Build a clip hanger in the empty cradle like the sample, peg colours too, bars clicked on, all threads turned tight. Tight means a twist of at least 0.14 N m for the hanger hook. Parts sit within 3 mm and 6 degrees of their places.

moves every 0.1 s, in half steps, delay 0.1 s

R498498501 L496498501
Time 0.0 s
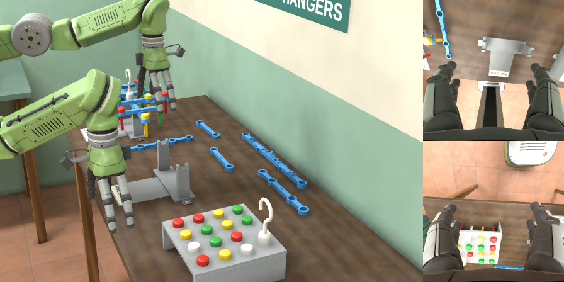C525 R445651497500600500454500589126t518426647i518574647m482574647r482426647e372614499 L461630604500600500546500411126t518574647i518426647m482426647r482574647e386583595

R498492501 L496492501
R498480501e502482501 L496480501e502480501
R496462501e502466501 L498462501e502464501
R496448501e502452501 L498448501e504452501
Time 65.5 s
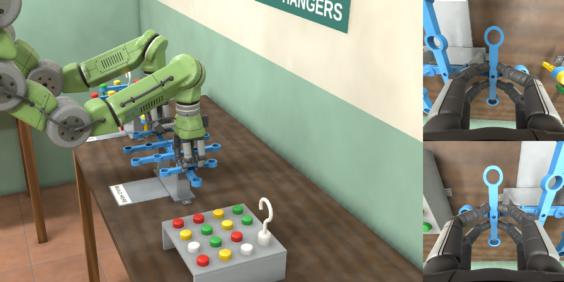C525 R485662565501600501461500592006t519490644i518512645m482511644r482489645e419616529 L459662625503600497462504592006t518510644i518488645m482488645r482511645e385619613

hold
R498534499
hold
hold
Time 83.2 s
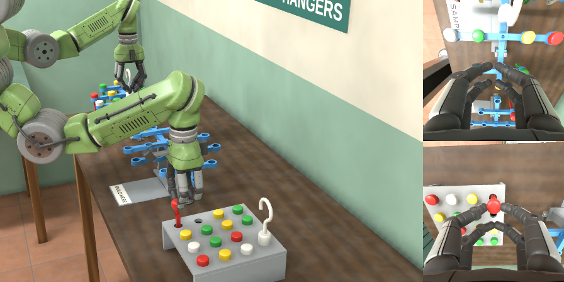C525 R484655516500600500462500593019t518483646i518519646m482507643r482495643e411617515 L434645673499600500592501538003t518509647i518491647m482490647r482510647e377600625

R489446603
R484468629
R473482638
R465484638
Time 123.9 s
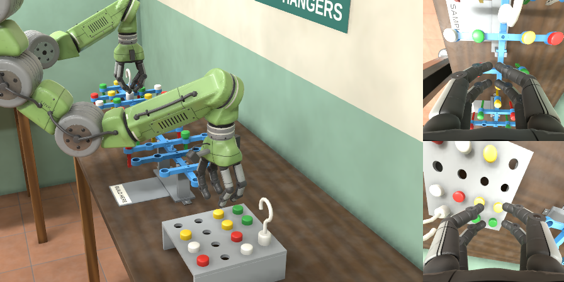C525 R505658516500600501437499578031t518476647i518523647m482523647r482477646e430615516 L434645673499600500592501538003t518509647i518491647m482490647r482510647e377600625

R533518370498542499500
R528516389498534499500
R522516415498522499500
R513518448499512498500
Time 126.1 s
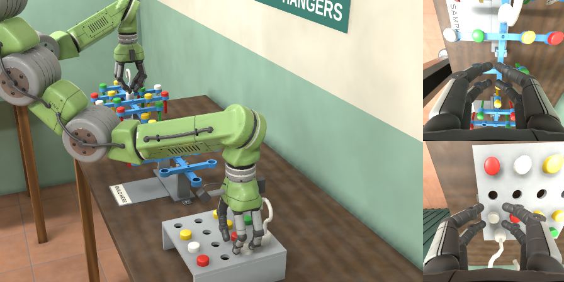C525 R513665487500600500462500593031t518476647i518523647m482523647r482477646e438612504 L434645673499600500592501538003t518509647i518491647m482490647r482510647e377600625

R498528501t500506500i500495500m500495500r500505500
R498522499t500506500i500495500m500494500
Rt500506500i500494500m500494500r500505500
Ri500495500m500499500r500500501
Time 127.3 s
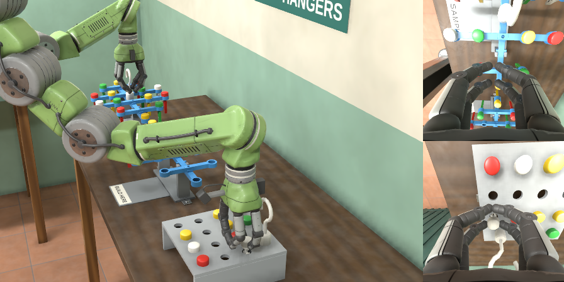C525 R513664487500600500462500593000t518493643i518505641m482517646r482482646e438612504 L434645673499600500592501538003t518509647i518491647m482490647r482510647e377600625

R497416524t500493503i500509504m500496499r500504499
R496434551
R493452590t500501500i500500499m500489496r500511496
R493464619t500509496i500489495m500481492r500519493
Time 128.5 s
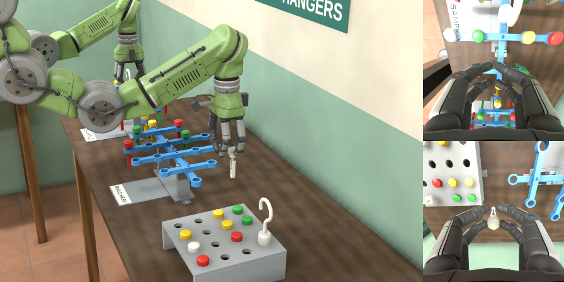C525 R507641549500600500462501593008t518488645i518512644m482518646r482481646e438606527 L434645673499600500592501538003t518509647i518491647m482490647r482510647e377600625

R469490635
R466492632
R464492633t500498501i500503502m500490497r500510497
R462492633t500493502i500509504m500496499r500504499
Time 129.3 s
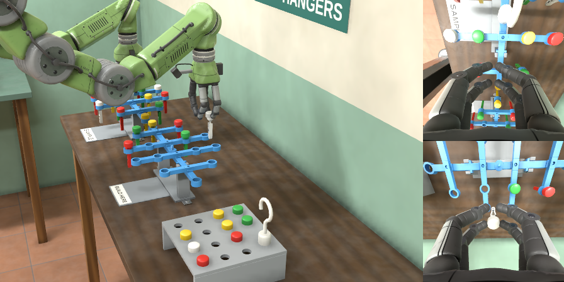C525 R494639603500600499462501593008t518487645i518512645m482518646r482481646e438601553 L434646673499600500592501538003t518509647i518491647m482490647r482510647e377600625

R478504554i500489495
R488508526502500501500t500504498
R496508507t500497501i500503501m500490497r500510497
Rt500493503i500509503m500496499r500504499
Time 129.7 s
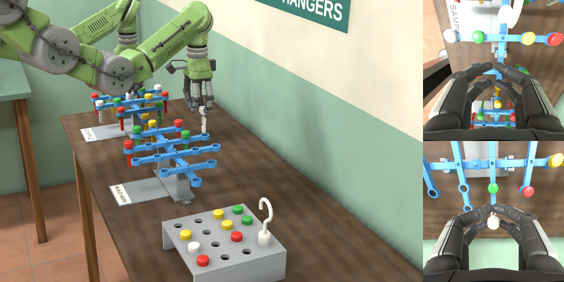C525 R490640614500600500462500593000t518493643i518505642m482517646r482482646e438598561 L434646674499600500592501538003t518509647i518491647m482490647r482510647e377600625

hold
Rt500501500i500500499m500489496r500511496
Rt500509496i500489495m500481492r500519493
Ri500487494m500480491r500520492
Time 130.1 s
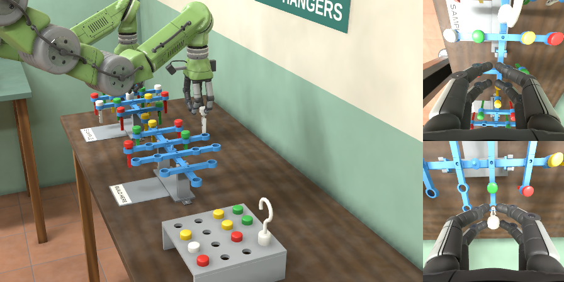C525 R490640614500600500462500593006t518488645i518510643m482518646r482481646e438598561 L434645673499600500592501538003t518509647i518491647m482490647r482510647e377600625

Ri500491497
Rt500501499i500498499m500485494r500515494
Rt500494503i500508504m500495499r500505499
Rt500494502i500509503m500496499r500504499
R497498495t500497501i500505502m500493498r500507498
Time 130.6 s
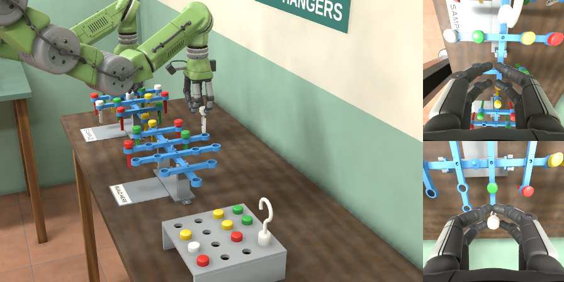C525 R490640614500600500462500593000t518491644i518506642m482517646r482482646e438598561 L434645674499600500592501538003t518509647i518491647m482490647r482510647e377600625

R498498493t500505497i500494497m500485494r500515494
Rt500509496i500487495m500480492r500520492
hold
Ri500493497
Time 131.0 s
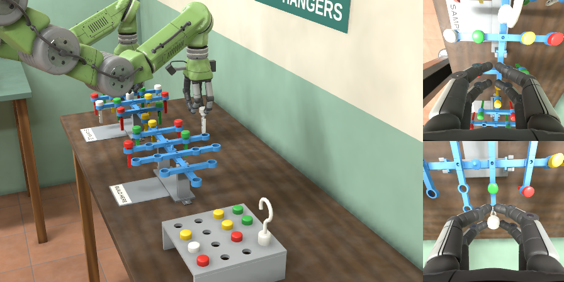C525 R490641614500600500462500593000t518492643i518506642m482517646r482482646e437599560 L434646674499600500592501538003t518509647i518491647m482490647r482510647e377600625

Rt500498501i500502501m500489496r500511496
R499498496t500493503i500509503m500496499r500504499
Ri500509503
Rt501500500i500501500m500490496r500510496
Rt500508497i500490496m500482493r500518493
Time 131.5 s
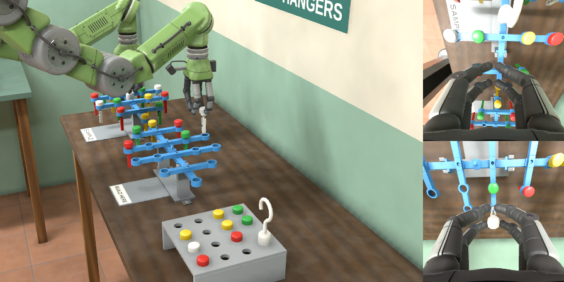C525 R490641613500600500462500593008t518487645i518511644m482518646r482481646e438599560 L434646674499600500592501538003t518509647i518491647m482490647r482510647e377600625

Rt500510496i500487494m500480492r500520492
Ri500491496
Rt500502499i500497499m500484494r500516494
R499498498t500495502i500507503m500494498r500506498
R502500501t500493502i500509503m500496499r500504499
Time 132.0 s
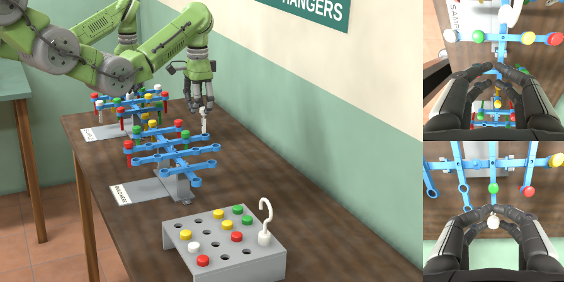C525 R490641613500600500462500593000t518493643i518505642m482517646r482482646e438599560 L434646674499600500592501538003t518509647i518491647m482490647r482510647e377600625

R501504502i500508503
R499512502t500501500i500498500m500489497r500511497
R499522498t500508497i500489495m500482493r500518493
R499534498t500510496i500486494m500480492r500520492
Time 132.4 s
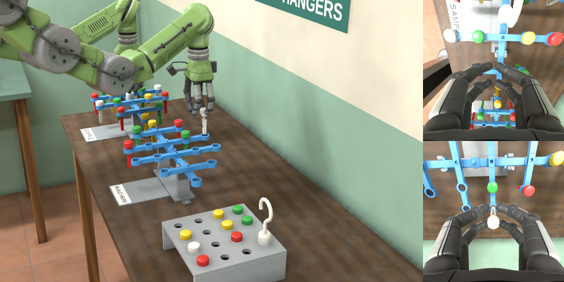C525 R491642614500600500462500593010t518487645i518512645m482518646r482481646e438598561 L434646674499600500592501538003t518509647i518491647m482490647r482510647e377600625

R499542496
R499546498t500502499i500497499m500484493r500516494
R499542496t500495502i500507503m500494498r500506498
R499534498t500494503i500509504m500496499r500504499
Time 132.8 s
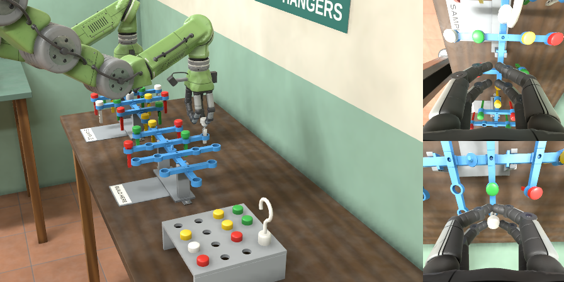C525 R491650614500600500462500593000t518492643i518505642m482517646r482482646e437600560 L434645673499600500592501538003t518509647i518491647m482490647r482510647e377600625

R499524496i500508503
R499514498t500501499i500499499m500489496r500510497
R499508496m500490496
R499502498t500497500i500502500m500496498r500505498
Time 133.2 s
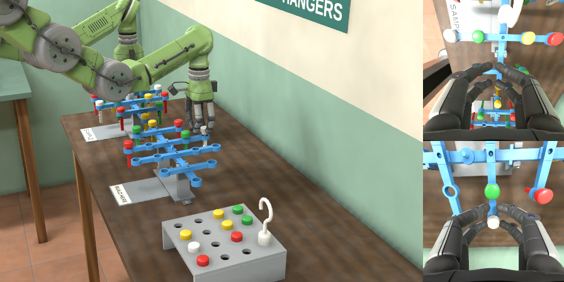C525 R491656614500600500462500593009t518487645i518512645m482518647r482481646e437601559 L434646674499600500592501538003t518509647i518491647m482490647r482510647e377600625

Rt500490502i500511503m500503500r500498500
Rt500488502i500514503m500506500r500495500
Rm500506500
Rt500496501
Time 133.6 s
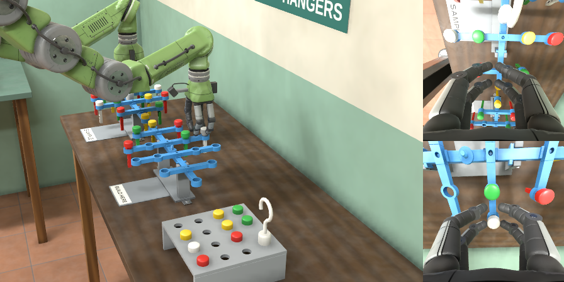C525 R491657614500600500462500593022t518481646i518518646m482520646r482480646e437601559 L434646673499600500592501538003t518509647i518491647m482490647r482510647e377600625

Rm500502500
hold
R499494496m500499500
R499488496
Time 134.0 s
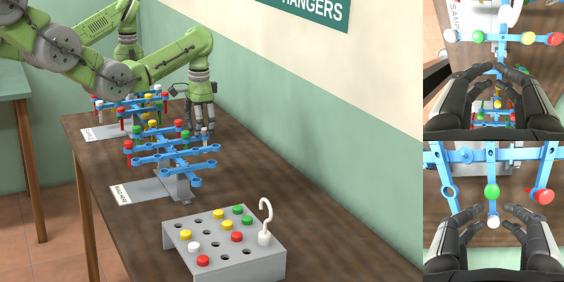C525 R491656614500600500462500593031t518477647i518523646m482524646r482476646e437601559 L434646674499600500592501538003t518509647i518491647m482490647r482510647e377600625

R499480496
R498474491
R502474471
R508482436
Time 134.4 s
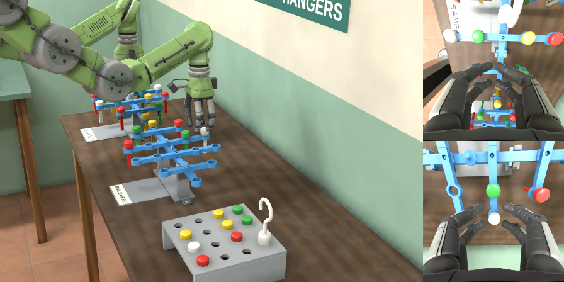C525 R491652613500600500462500593031t518477647i518524646m482523646r482476646e437601559 L434646674499600500592501538003t518509647i518491647m482490647r482510647e377600625

R510492399
R514498371
R514502356
R510504349
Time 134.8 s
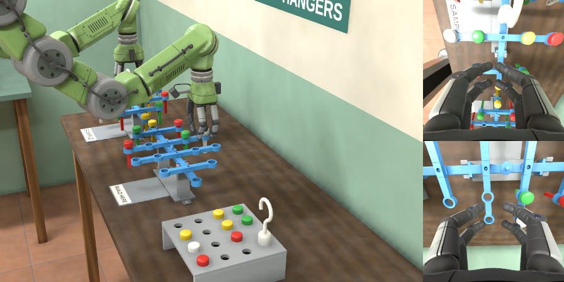C525 R494651593500600501462499593031t518477647i518524646m482523646r482476646e435608549 L434646673499600500592501538003t518509647i518491647m482490647r482510647e377600625

R506506350
R501510351
R499514350
R495518351
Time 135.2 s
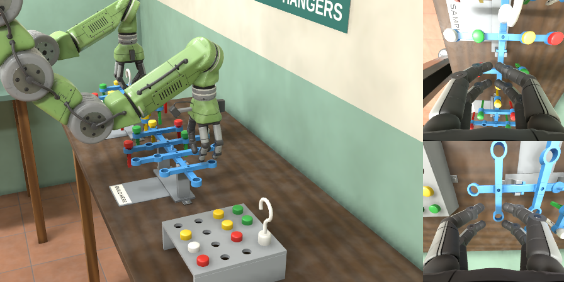C525 R495653563500600501462499593031t518477647i518524646m482523646r482476646e429615533 L434645673499600500592501538003t518509647i518491647m482490647r482510647e377600625

R491520350
R487522351
R484524352
R481526357
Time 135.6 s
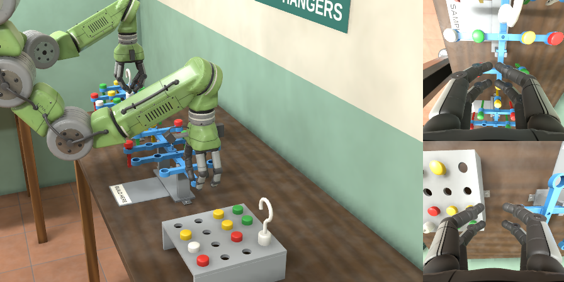C525 R493657533500600501462499593031t518477647i518524646m482523646r482476646e422619521 L434645673499600500592501538003t518509647i518491647m482490647r482510647e377600625

R480526367
R480524388
R486522417
R491522452
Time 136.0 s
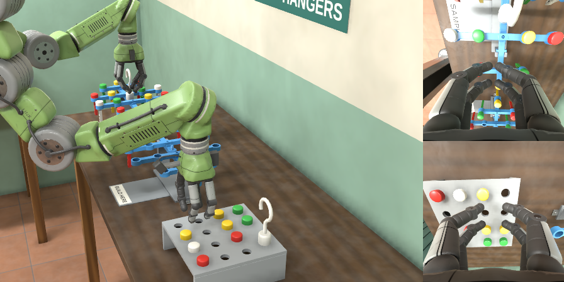C525 R490662508500600501462499593031t518477647i518524646m482523646r482476646e417622513 L434645673499600500592501538003t518509647i518491647m482490647r482510647e377600625

R496518478
hold
hold
hold
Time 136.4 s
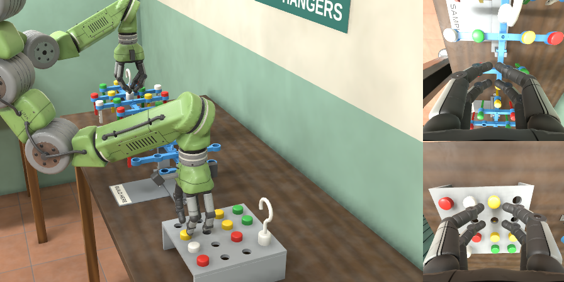C525 R489665503500600500462500593031t518477647i518524646m482523646r482476646e415623512 L434645673499600500592501538003t518509647i518491647m482490647r482510647e377600625

hold
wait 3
R498500501
R497500503
hold
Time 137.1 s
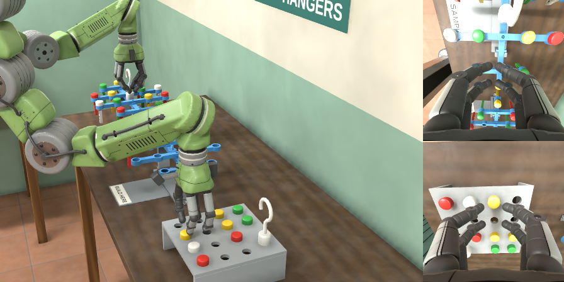C525 R489665504500600500462500593031t518477647i518524646m482523646r482476646e415623512 L434645673499600500592501538003t518509647i518491647m482490647r482510647e377600625

hold
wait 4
R496512499
R497526497t500503500i500498500m500498500r500502500
R497530497t500505500i500495500m500492500r500508500e492498500 Le502502501
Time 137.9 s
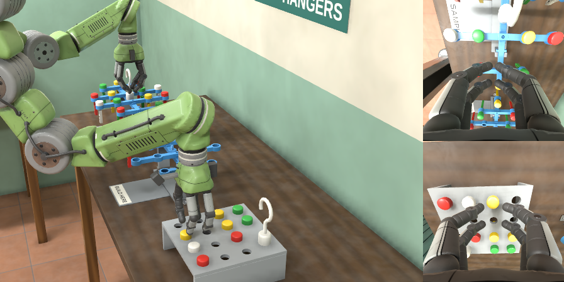C525 R489666504500600500462500593031t518477647i518524646m482523646r482476646e415623512 L434645673499600500592501538003t518509647i518491647m482490647r482510647e377600625

R498524499t500505500m500496500r500509500
R498512499t500505500i500495500m500496500r500504500
R498504499t500501500i500495500m500496500r500504500
Rt500505498i500493498m500494498r500505498
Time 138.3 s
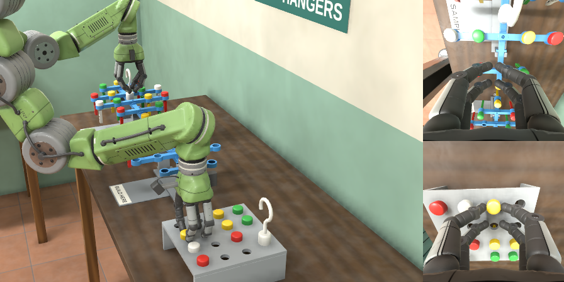C525 R489670504500600500462500593023t519481647i518520647m482518646r482484646e414623512 L434645673499600500592501538003t518509647i518491647m482490647r482510647e377601625

Rt500510496i500486495m500487495r500512495
Rt500515494i500481492m500483492r500517492
R498498499m500487494r500513494
R498476499t500514495i500480493m500491497r500509497
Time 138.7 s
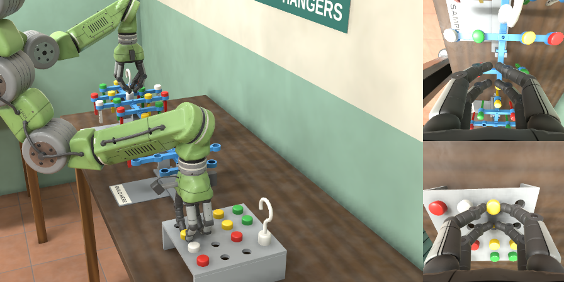C525 R489670504500600500462500593020t519483646i518518646m482507642r482494642e414623512 L434645673499600500592501538003t518509647i518491647m482490647r482510647e377601625

R498446499t500512496i500483494m500495499r500505499
R498410499t500508498i500489497m500501501r500500501
R496392505t500509497i500487495m500498499r500502499
R496398530t500511496i500485494m500496498r500504498
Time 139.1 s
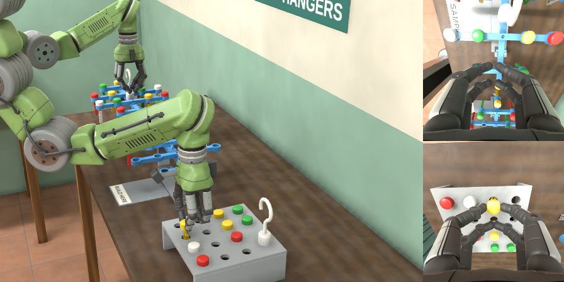C525 R489661504500600500462500593020t519483647i518518646m482507643r482494643e415621512 L434645673499600500592501538003t518509647i518491647m482490647r482510647e377601625

R491418560t500512495i500483493m500493497r500506497
R485444596t500514494i500481492m500492496r500508496
R480464621i500480492m500491496
R476478635m500492496r500508496
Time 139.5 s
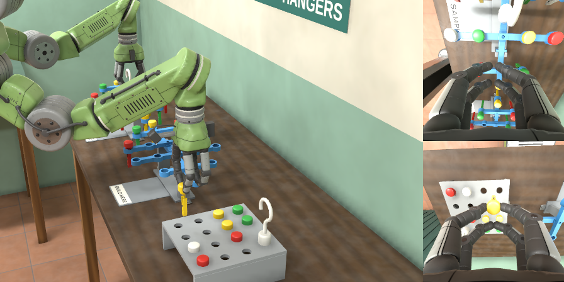C525 R488644515500600500462500593019t519483646i518518646m482506643r482494643e415609515 L434645673499600500592501538003t518509647i518491647m482490647r482510647e377601625

R473484636
R469488635
R466490634
R460492632
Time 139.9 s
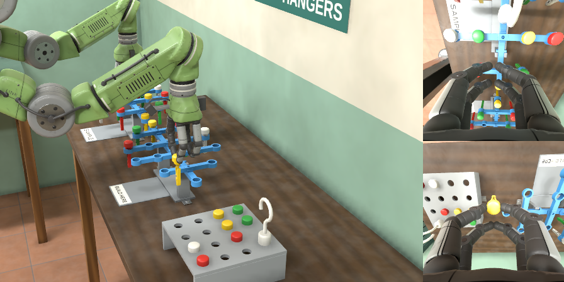C525 R482640542500600499462501593019t519483646i518518646m482506643r482494643e414606521 L434645673499600500592501538003t518509647i518491647m482490647r482510647e377601625

R456492631
R452494632
R448494631
R443496625
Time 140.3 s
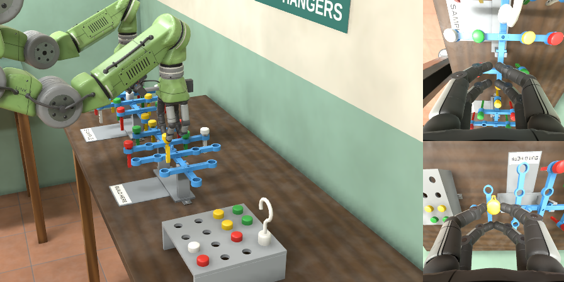C525 R474639569500600499462501593019t519483646i518518646m482506643r482494643e414604529 L434645673499600500592501538003t518509647i518491647m482490647r482510647e377601625

R443498619
R448500602
R455502583
R470506554
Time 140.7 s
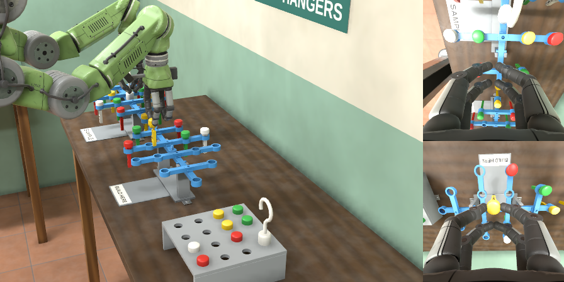C525 R463639593500600499462501593019t519483646i518518646m482506643r482494643e415604540 L434645673499600500592501538003t518509647i518491647m482490647r482510647e377601625

R483510529
R493508509
Rt500510496i500486495m500498499r500503499
Rt500506498i500491497m500503501r500498501
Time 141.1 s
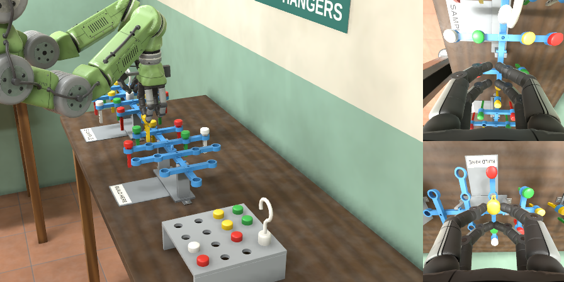C525 R459640601500600500462500593019t519483646i518518646m482506643r482494643e415605544 L434646674499600500592501538003t518509647i518491647m482490647r482510647e377601625

hold
hold
hold
hold
hold
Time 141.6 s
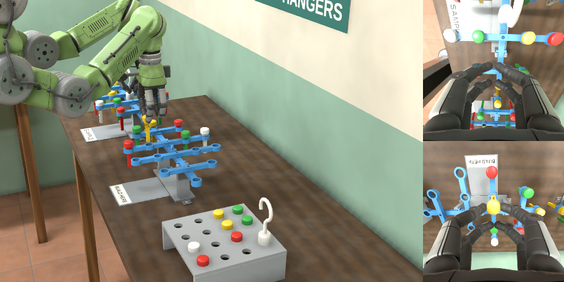C525 R459641601500600500462500593020t519482647i518519646m482509643r482493643e415606544 L434646674499600500592501538003t518509647i518491647m482490647r482510647e377601625

R499498496
hold
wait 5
R501512496
R504524495e502512499
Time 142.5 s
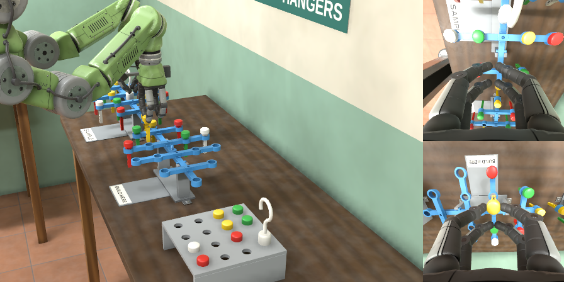C525 R459640601500600500462500593020t519482647i518519646m482509643r482493643e415606544 L434645673499600500592501538003t518509647i518491647m482490647r482510647e377601625

R503536497e497512495
R501540498e493510494
R499546498e495520494 Le502498501
R499544498
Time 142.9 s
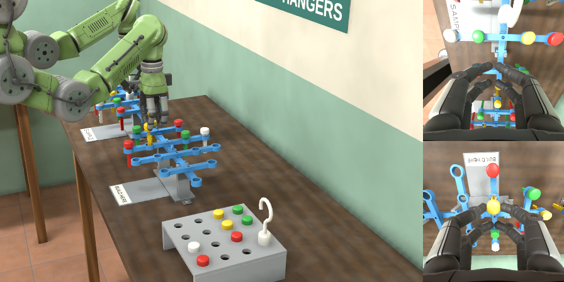C525 R460647601500600500462500593020t519482647i518519646m482509643r482493643e414608543 L434646673499600500592501538003t518509647i518491647m482490647r482510647e377601625

R499538498
R498528499
R497520497
R499512498t500505498i500493498
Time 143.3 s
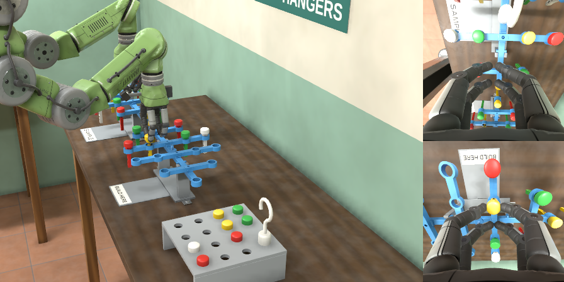C525 R460655601500600500462500593020t519482647i518519646m482509643r482493643e414612542 L434645673499600500592501538003t518509647i518491647m482490647r482510647e377600625

R499504498t500502499i500498499
Rt500499500i500501500
Rt500499500i500501500m500502500r500498500
Rt500498500i500502500m500503500r500497500
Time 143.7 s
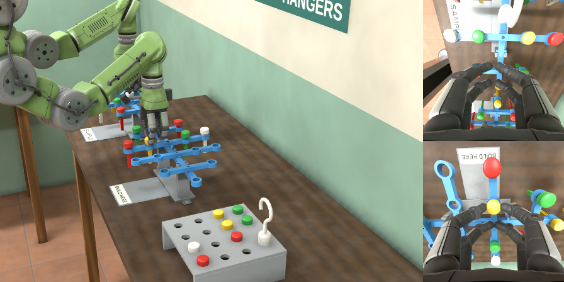C525 R460657601500600500462500593022t519482647i518520646m482509643r482493643e413613542 L434645673499600500592501538003t518509647i518491647m482490647r482510647e377600625

Rt500497500i500502500m500504500r500496500
Rt500495500i500505500m500508501r500492501
Rt500497500i500503500m500509502r500489502
Ri500501500m500509502r500490502
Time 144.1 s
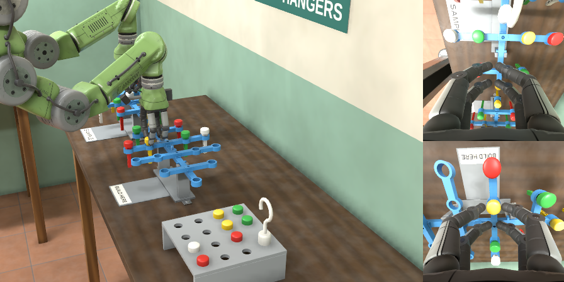C525 R460657601500600500462500593028t519478647i518522647m482513644r482488644e413613542 L434645673499600500592501538003t518509647i518491647m482490647r482510647e377600625

Rm500506502r500493502
Rm500504501r500496501 L500498494
Rr500497501 L505500474
Rm500502501 L513502448
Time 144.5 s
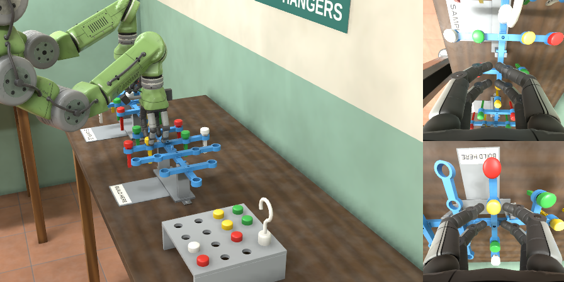C525 R460657601500600500462500593031t519477647i518524647m482522646r482478646e413613542 L434645673499600500592501538003t518509647i518491647m482490647r482510647e377600625

R499492498 L522504415
R499482496 L528504389
R502474492 L532506376
R510472486 L533508372499502498500
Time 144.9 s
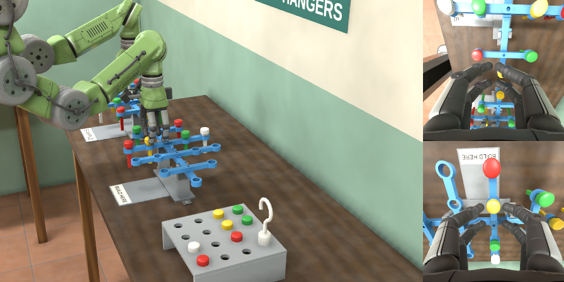C525 R460656601500600500462500593031t519477647i518523647m482524647r482477646e414612542 L438646658499600500592501538003t518509647i518491647m482490647r482510647e375603618

R534480470 L533508370
R561490449 L533508370
R586496425 L535508371
R599500410 L534508375
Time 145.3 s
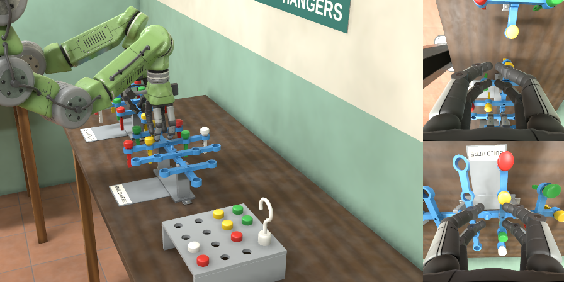C525 R466652595500600500462500593031t519477647i518523647m482524647r482477646e416610540 L445648632500600500593500538003t518509647i518491647m482490647r482510647e374606612

R604504401 L531508386
R601508396 L526508401
R596510392 L519506428
R590514391 L511504453
